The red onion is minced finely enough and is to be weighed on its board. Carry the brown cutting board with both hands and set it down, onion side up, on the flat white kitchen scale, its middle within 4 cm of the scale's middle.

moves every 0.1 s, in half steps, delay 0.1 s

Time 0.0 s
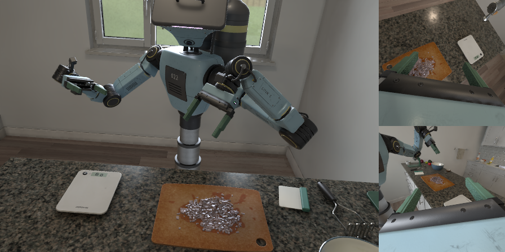C528 R412608507577507437442468425110e404647593 L515603436448573454428492569110e599612455

hold
R500496500 L500496500
R500482500e500482500 L500482500e500482500
R500466500e500464500 L500466500e500466500
R500452500e499454498 L500452500e500454500
R500448500e496452498 L500448500e500448497
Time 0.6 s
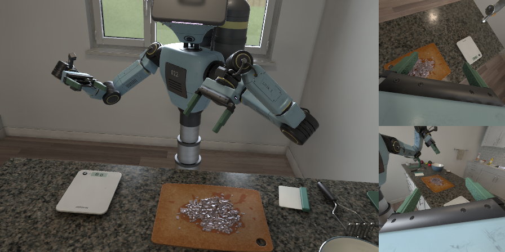C528 R413603507577507437442468425110e404643593 L515597436448573454428492569110e599608455

R500450500e496454498 L500450500e500448497
R500460500e500460500 L500460500e500460500
R500464500e503462500 L500464500e500464500
R500462500e501460502 L500462500e500462500
R500466500e502462503 L500466500e500466503
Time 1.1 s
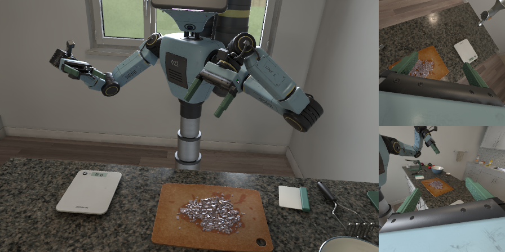C528 R413591507577507437442468425110e404631592 L515585436448573455428492569110e599596455

R500480500e504474502 L500480500e500482503
hold
hold
hold
hold
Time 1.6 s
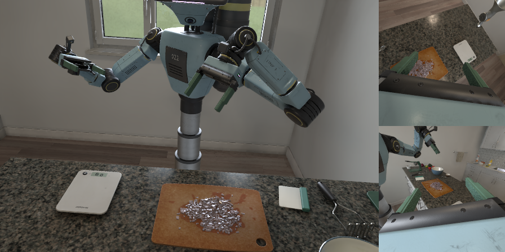C528 R413587507577507437442468425110e404625593 L515582435448573455428492569110e599591455

R500500500502500499460 L500500500500500500460
R505504496506500495460 L501506494502494503460
R514510492515498490460 L500512487507486505460
R528520483532496483460 L502524473512474509460
R539526475546496474460 L503536462518462514460
R547532469552496472460 L505542458520456515460
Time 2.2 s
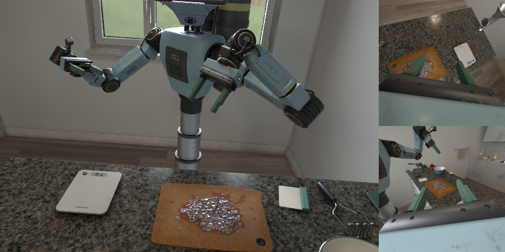C528 R416590505579509439441483421063e404625592 L515584433451573453422486561067e599593456

R549534469555494472460 L507544457518454516460
R551536471556494474466 L511548459517452515462
R552538469557496476500 L512550460517450515500
R553540467560496479500 L514550463514450515500
R554542465560496479500 L518552465514452515500
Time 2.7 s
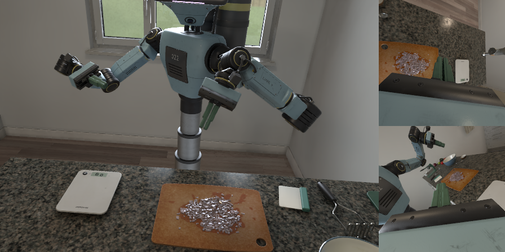C528 R429599497584518449447538424000e404624587 L517597421462575446408466518000e599598458

R556544464559498482500 L523554467513452513500
R557548463559498484500 L524556469513450513500
R562552462561498488500e519494447 L526560472510448513500
R565554459563498489500 L530564474508448514500
R568558457559498492500 L537566479507450512500
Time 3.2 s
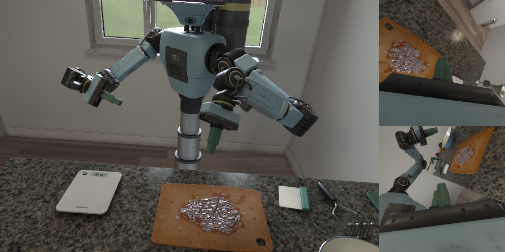C528 R445612487590527465459581458000e407622575 L523612412479578441416455471000e599604461

R569562456559500494500 L541568481505450513500
R570566453556504500500 L545570485503448513500
R567566453551506506500 L548574490501450514500
R565568454543508510500 L551574493498452514500
R564568452537512512500 L554574498497454512500
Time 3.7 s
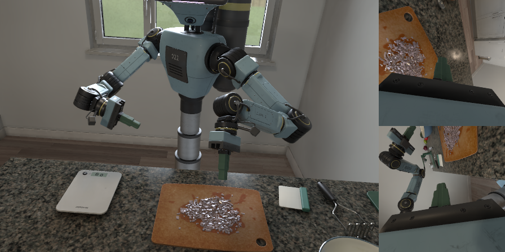C528 R463629475590539482462592506000e416619558 L534631407497579439446447435000e599616470

R563572451532516515500 L554570504495458514500
R560572450526520517500 L555568505494462515500
R559574452519526521500 L556568510491466515500
R556576451511532524500 L557568514491468515500
R552578449504538528500 L558566516490470516500
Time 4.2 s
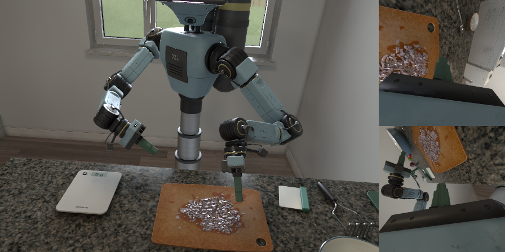C528 R481649461581556481453580538000e428617546 L549651408510577437482439423000e601628488

R549578446497544528500 L558564518488472517500
R545570450489546524500e536528500 L556562520488476517500
R535560457485542520500 L553556519490480516500
R523542472485532514500 L539542518491486512500
R514522482489520509500 L523524510495492507500
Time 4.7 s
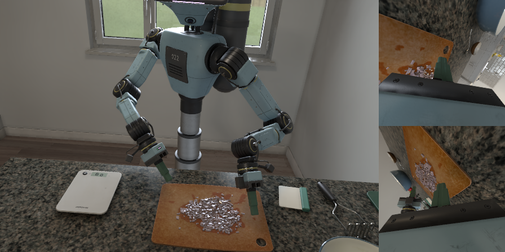C528 R493669448553570453454571554000e438622544 L565668413515572432510431429000e601635510

R504510492494510505500 L510512503497496502500
R500502497 L503504500
hold
hold
R500510503 L498508501
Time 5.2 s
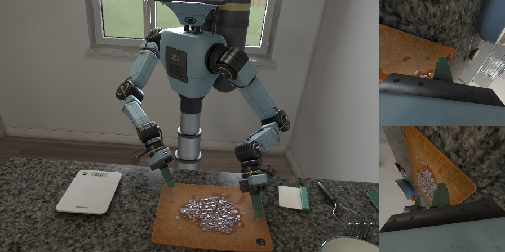C528 R495672446545570445456572554000e441623544 L568671414515570431515429431000e600636515

R500520503 L498520501
R500532503 L498530501
R500538503 L498536501
R497534505 L497532505
R492524509 L491530512
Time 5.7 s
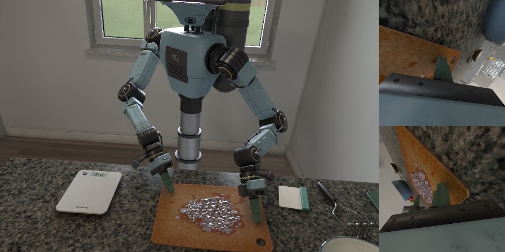C528 R495678447545569444456572554000e443625545 L568677414515569430515428432000e599637516

R478524527 L478532530
R461524548 L460532549
R445524563 L446532570
R439524571 L441532577
R437526572 L439532578512500503500
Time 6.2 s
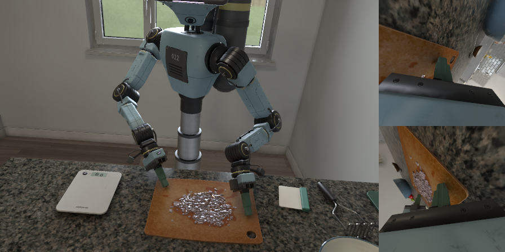C528 R487678456546567443457574552000e434629553 L560676423516567427514425435000e595639523

R437526572 L439532578
R437526575 L438532579
R437526575e446498568 L436532581
R438526574e448494566 L438530579
R440526572 L439530578
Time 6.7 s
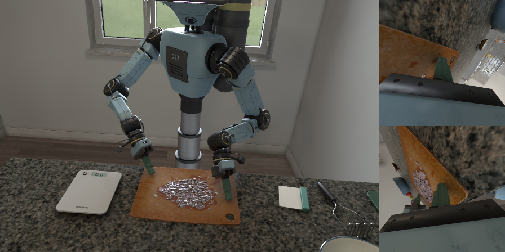C528 R472678474547567442457574551000e419631571 L546677441517567427515425435000e586642536

R443526567 L443530573
R453522557 L451528561
R468510540 L466514542
R482494522 L481500525
R493478508 L490484510
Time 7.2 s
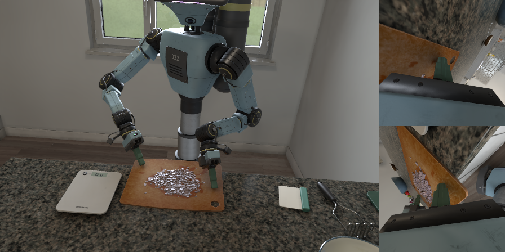C528 R462678487546569444456573553000e409629586 L535677454517569429515427433000e578643547

R498466501 L497470502
R500478500 L501476502
R500494500 L503492500501500502500
hold
hold
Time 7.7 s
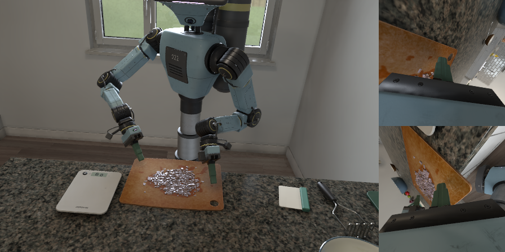C528 R461673487545570445456572554000e407627586 L535673455515571431515429431000e578643547

R501498502492504496536 L488494514492504499536
R501496504484510492500 L477486533483510495500
R504494518477516490500 L481482560475516497500
R504494528472520487500 L490484581470520498500e558420571
R506492533470522485500 L502488593470522501500e569404565
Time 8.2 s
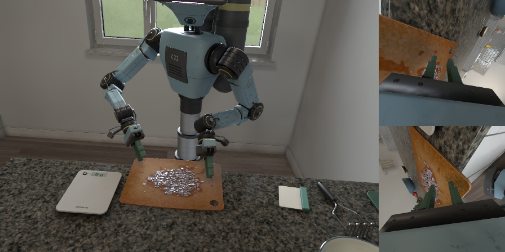C528 R462672490544559432465581547036e409631593 L531670464511560421508420440033e581637554

R504492535470522485500 L508490595470524503500e569398550
R506492536469522486500 L514494593470526503500e571406523
R505492539469522486500 L519498592470526503500e585436466
R505492539470522488500e574532582 L523500588471526505500e590470417
R504492535470520488500e577526572 L526498579471526508500e572488408
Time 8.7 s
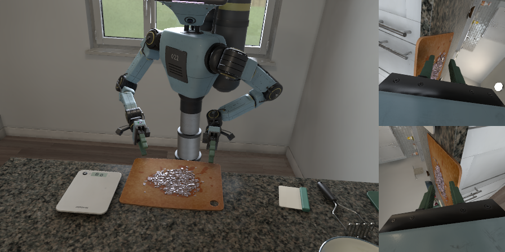C528 R463670500534531411484595527036e421640617 L534668490489536407498407464036e601613562

R502494529469520486500 L524500563471526508500e547504415
R497502522470522485500 L519506546468526507500e526524416
R496522511475520487500 L512524519468524505500e505548415
R497540500480516490500 L505542496471522505500e488560420
R502550486488508494500 L497550480478514504500e478556443
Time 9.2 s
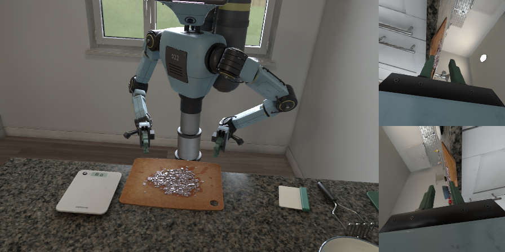C528 R464672506519504402499600504036e436645629 L539671504464509407499400491036e613616539

R503548475 L491548469486508501500
R506532459e496512447 L482532458
R509512450e499510447 L476512447
R507502451e504510456 L479502450500500500500
R506502465e507508469 L485500461
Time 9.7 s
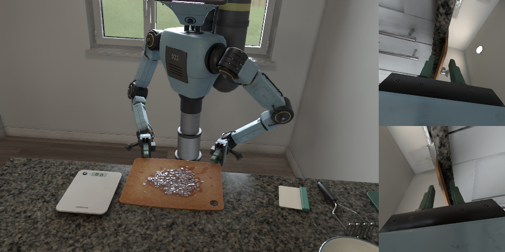C528 R465680497517500401500600500036e437648617 L535679493459500409500400500036e608626528

R504500482e505504483 L491500482
L496500495
hold
R500500500
R500500500500500500464 L500500500500500500464
hold
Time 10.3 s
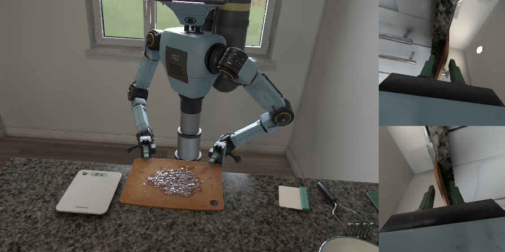C528 R466680493517500401500600500036e437649613 L533680490459500409500400500036e607627526

R500500500
hold
hold
hold
hold
hold
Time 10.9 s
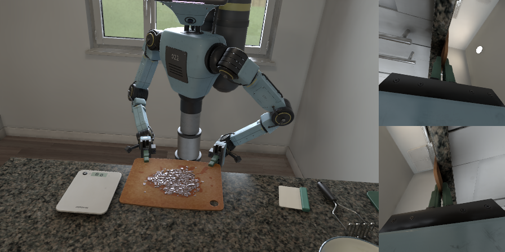C528 R466680493517501401499600501006e438649613 L533679490459499409500400501006e608627526

hold
hold
R499496498
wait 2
R499488498 L502496499
R499478498 L502486499
R496464498 L499468498
R492450496492500496500 L492452496494500499500
R470448485 L470450485
R446454474 L448456472
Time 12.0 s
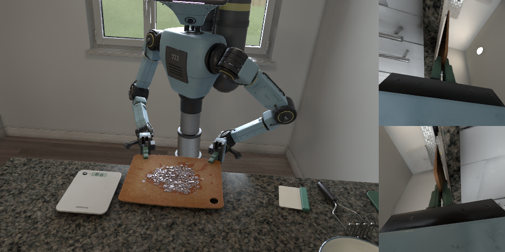C528 R465675493517502401499600502006e438649615 L532673489459501409500400499006e610624526

R422468465493500498500 L422474462
R405482460 L404488458
R396492462e420456446 L395496460494500499500
R396496465 L393498464
R397498472 L393502470496502501500
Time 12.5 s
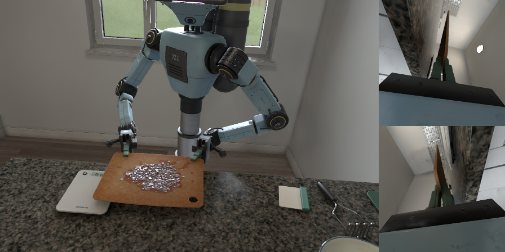C528 R443669483517501401499600501006e421641606 L511667480459500409500400500006e601634526

R397498476 L393502474
R397502482 L394502481
R396502485 L393504487
R397506489 L394506491
R398506493495502497500 L395508493
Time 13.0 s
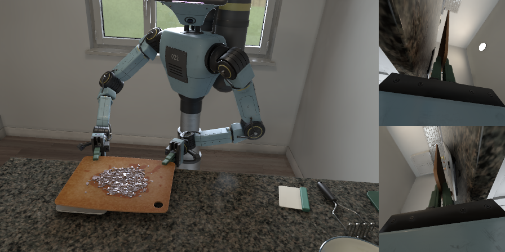C528 R415670477517501402499600500006e407628593 L483669474459500409500400500006e577648528

R412508498 L408508499
R424506501 L421506503
R452504500 L448502502
R477500500 L473500501
R496498501
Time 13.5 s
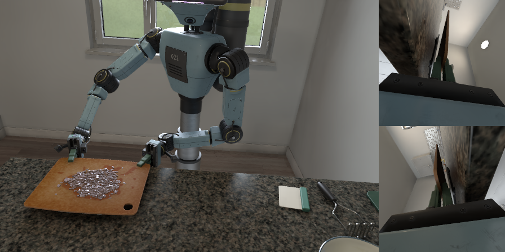C528 R392672476518500402499600500006e405623582 L460671473459500409500400500006e556654528

L498498504
hold
R502496499
hold
R503496498
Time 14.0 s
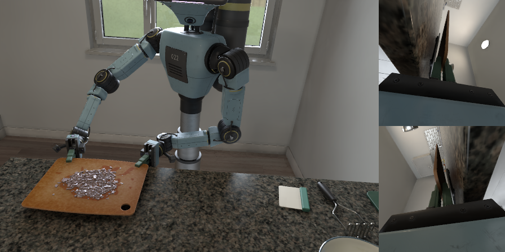C528 R391673477517500402499600500006e405623581 L459672473459500409500400500006e554654528

R503504498496502498500 L500504500
R503510495 L500512497
R502516493 L499514496
R502514493498502497500 L499512496497502500500
L499506498
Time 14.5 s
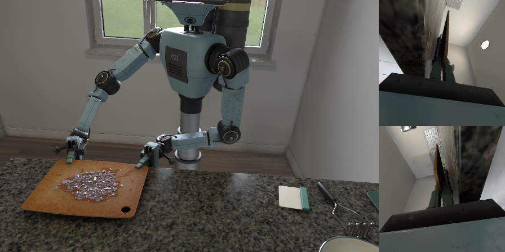C528 R391675476518501402499600500006e408624578 L459674472459500409500400500006e554654527

L500502500
hold
hold
R502504499498502497514 L500502503499500498514
hold
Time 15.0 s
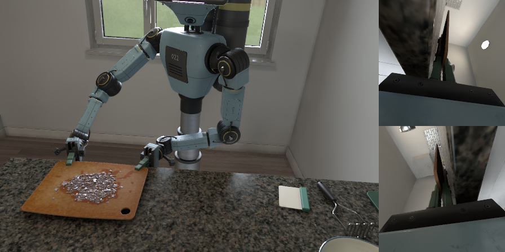C528 R391676475518501402499600500006e409625577 L459675471459500409500400500006e554654526

R503506500
L500510500500502500500
hold
hold
R500506510 L509504505500502500500
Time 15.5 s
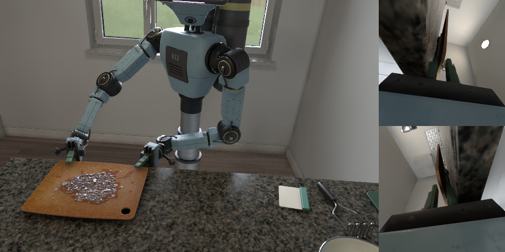C528 R391675475517499401499600499019e409625577 L459674472458500409500400500019e554654526

R498502520 L522502516500506500500
R494502541 L548502539497514500500
R491500560 L570502557498522501500
R489500570 L585502566500526500500
R484500571 L588502571500528500500
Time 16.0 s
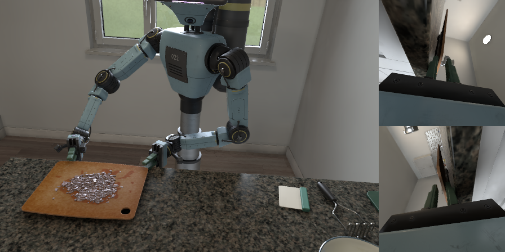C528 R390674482517499401500600499020e405624585 L467674479449499414500400501020e567652526

R486492567 L585494570500526500500
R488484563 L579484562500524500500
R492482545 L555480544500518500500
R494486525 L528484523500510500500
R497492510 L512490509
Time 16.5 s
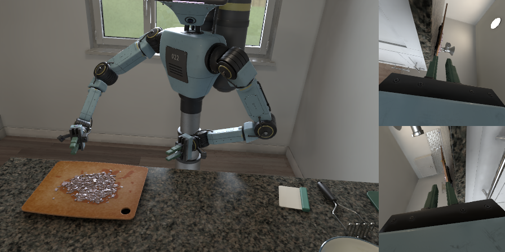C528 R387672499516499401500600499020e399619601 L488671496431500427500400501020e592641520

hold
hold
hold
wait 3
R500502500
hold
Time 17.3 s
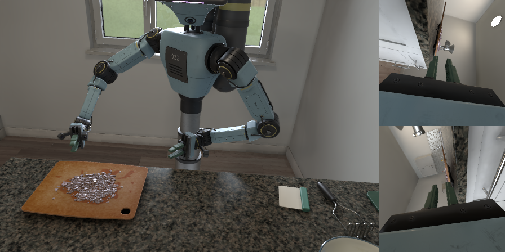C528 R386671500517499401500600499020e399618603 L489670497430499428500400501020e594640520

hold
hold
hold
hold
hold
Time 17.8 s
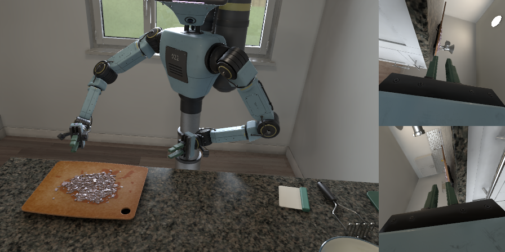C528 R386671500517499401500600499020e399618603 L489670497430499428500400501020e594640520

hold
hold
hold
hold
hold
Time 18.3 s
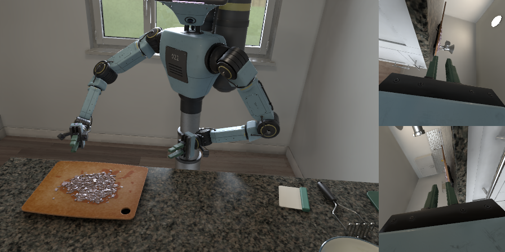C528 R386671500517499401500600499020e399618603 L489670497430499428500400501020e594640520

done
